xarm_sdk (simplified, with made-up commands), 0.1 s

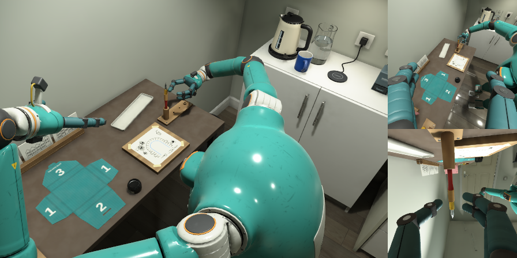R 426 -467 135, 36 93 -2, -93 36 0, 37, tips 0 -27 145, 12 27 147, -12 27 146. L 422 134 500, 13 -80 -59, -99 -15 -3, 126, tips 0 75 145, 12 -74 147, -12 -74 147. Base. Camera -18 533 999, 23 -67 -70, -93 -37 5
right.set_servo_cartesian([426.4, -466.7, 135.3, -178.4, 89.1, -109.7])
right.set_gripper_position(251)
right.move_thumb(0.0, -27.5, 145.2)
right.move_index(11.5, 27.2, 146.9)
right.move_middle(-11.5, 26.6, 146.3)
left.set_servo_cartesian([422.0, 134.3, 499.9, -177.4, -54.1, -83.7])
left.set_gripper_position(850)
left.move_thumb(0.0, 75.1, 145.4)
left.move_index(11.5, -74.1, 146.5)
left.move_middle(-11.5, -74.1, 146.5)
base.move(0.0, 0.0, 0.0)

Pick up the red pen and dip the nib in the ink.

right.set_servo_cartesian([431.3, -456.5, 136.9, -181.6, 89.0, -112.8])
right.set_gripper_position(194)
right.move_thumb(0.0, -24.0, 145.2)
right.move_index(11.5, 22.3, 146.0)
right.move_middle(-11.5, 22.6, 146.3)
left.set_servo_cartesian([422.0, 134.2, 500.0, -177.5, -54.1, -83.7])
base.move(-0.1, -0.1, 0.0)
